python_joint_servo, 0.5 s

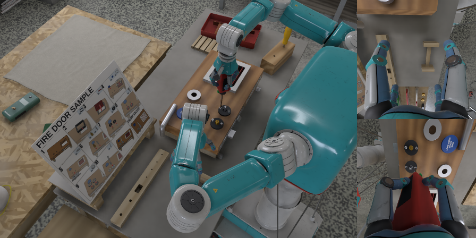R joints 104 19 -67 90 -77 96 -54, 362 51 274, 0 0 -100, 83 -55 0, 35, tips 0 -26 122, 23 0 122, 0 22 122, -25 0 122. L joints 61 93 -49 140 -78 88 -63, 295 329 202, -1 0 -100, -59 -81 1, 126, tips 0 73 123, 72 0 123, 0 -73 123, -73 0 123. Torso joints 439. Base. Camera -47 843 1229, 37 -47 -80, -79 -61 -1
right.servo_j([1.813, 0.340, -1.163, 1.564, -1.352, 1.675, -0.936])
right.gripper.move(0.035)
right.move_thumb(0.000, -0.026, 0.122)
right.move_index(0.023, 0.000, 0.122)
right.move_middle(0.000, 0.022, 0.122)
right.move_ring(-0.025, 0.000, 0.122)
left.servo_j([1.071, 1.623, -0.862, 2.436, -1.355, 1.528, -1.105])
left.gripper.move(0.126)
left.move_thumb(0.000, 0.073, 0.123)
left.move_index(0.072, 0.000, 0.123)
left.move_middle(0.000, -0.073, 0.123)
left.move_ring(-0.073, 0.000, 0.123)
torso.move(0.439)
base.move(0.000, 0.000, 0.000)

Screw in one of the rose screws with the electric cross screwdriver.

right.servo_j([1.797, 0.337, -1.176, 1.574, -1.363, 1.664, -0.932])
right.gripper.move(0.020)
right.move_thumb(0.000, 0.004, 0.103)
right.move_index(-0.020, 0.004, 0.086)
right.move_middle(0.001, -0.020, 0.090)
right.move_ring(0.018, 0.004, 0.088)
left.servo_j([1.072, 1.622, -0.862, 2.434, -1.354, 1.530, -1.106])
left.move_ring(-0.072, 0.000, 0.123)
